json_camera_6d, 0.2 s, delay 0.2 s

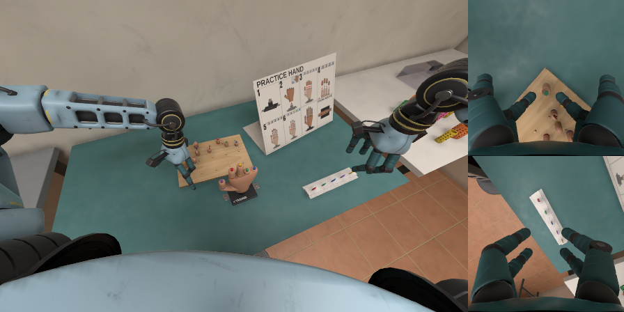R 351 9 433, 0 55 83, 14 -83 55, 45, tips 19 -31 131, 19 31 131, -19 31 131, -19 -31 131. L -193 57 543, -14 72 68, -84 -45 30, 112, tips 19 84 122, 19 -84 122, -19 -24 131, -19 24 131. Base. Camera 567, 0 -55 -83
{"right": {"position": [0.351, 0.009, 0.433], "rotation": [-0.989, -0.119, 0.082, 0.145, -0.825, 0.546], "gripper": 0.045, "thumb": [0.019, -0.031, 0.131], "index": [0.019, 0.031, 0.131], "middle": [-0.019, 0.031, 0.131], "ring": [-0.019, -0.031, 0.131]}, "left": {"position": [-0.193, 0.057, 0.543], "rotation": [-0.522, 0.532, -0.667, -0.842, -0.448, 0.301], "gripper": 0.112, "thumb": [0.019, 0.084, 0.122], "index": [0.019, -0.084, 0.122], "middle": [-0.019, -0.024, 0.131], "ring": [-0.019, 0.024, 0.131]}, "base": [0.000, 0.000, 0.000]}

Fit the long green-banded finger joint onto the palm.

{"right": {"position": [0.351, 0.009, 0.433], "rotation": [-0.989, -0.120, 0.081, 0.145, -0.825, 0.546], "gripper": 0.045, "thumb": [0.019, -0.031, 0.131], "index": [0.019, 0.032, 0.131], "middle": [-0.019, 0.032, 0.131], "ring": [-0.019, -0.031, 0.131]}, "left": {"position": [-0.193, 0.074, 0.571], "rotation": [-0.523, 0.531, -0.667, -0.841, -0.448, 0.302], "gripper": 0.112, "thumb": [0.019, 0.084, 0.122], "index": [0.019, -0.083, 0.122], "middle": [-0.019, -0.024, 0.131], "ring": [-0.019, 0.024, 0.131]}, "base": [0.000, 0.000, 0.000]}
